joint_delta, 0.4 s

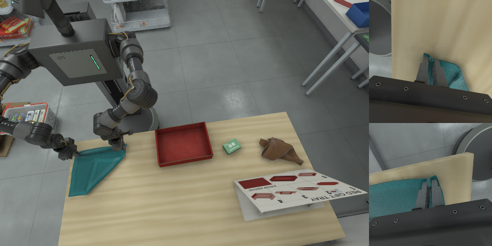R joints 98 18 -117 102 -64 3 82, 503 -148 20, 0 1 -100, -100 -1 0, 7. L joints 98 14 -117 100 -64 3 85, 499 121 17, 0 0 -100, 100 1 0, 11. Torso joints 680. Base. Camera 905 444 995, -45 5 -89, 16 99 -2

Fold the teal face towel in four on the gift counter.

R519497507501485503507498 L521503510504490503501495 B500500500
